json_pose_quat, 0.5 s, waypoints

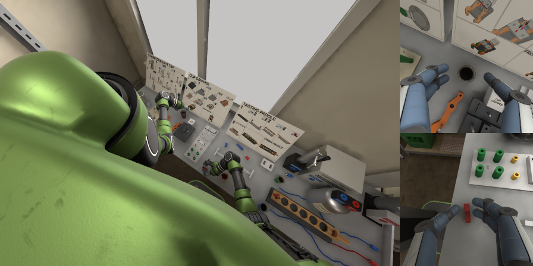R 271 125 45, -12 61 -78, 98 22 2, 21, tips 0 -20 146, 12 19 147, -12 18 146. L 537 525 134, 43 16 -89, 34 -94 0, 64, tips 0 41 146, 12 -40 147, -12 -39 147. Base. Camera 85 38 990, 37 25 -89, 57 -82 0
{"right": {"position": [0.271, 0.125, 0.045], "rotation": [0.251, -0.589, -0.738, -0.212], "gripper": 0.021, "thumb": [0.000, -0.020, 0.146], "index": [0.012, 0.019, 0.147], "middle": [-0.012, 0.018, 0.146]}, "left": {"position": [0.537, 0.525, 0.134], "rotation": [0.042, -0.958, -0.168, -0.230], "gripper": 0.064, "thumb": [0.000, 0.041, 0.146], "index": [0.012, -0.040, 0.147], "middle": [-0.012, -0.039, 0.147]}, "base": [0.000, 0.000, 0.000]}

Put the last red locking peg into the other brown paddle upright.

{"right": {"position": [0.270, 0.126, 0.021], "rotation": [0.251, -0.586, -0.741, -0.211], "gripper": 0.000, "thumb": [0.000, -0.010, 0.146], "index": [0.012, 0.010, 0.147], "middle": [-0.012, 0.009, 0.147]}, "left": {"rotation": [0.042, -0.958, -0.168, -0.231], "middle": [-0.012, -0.040, 0.147]}}
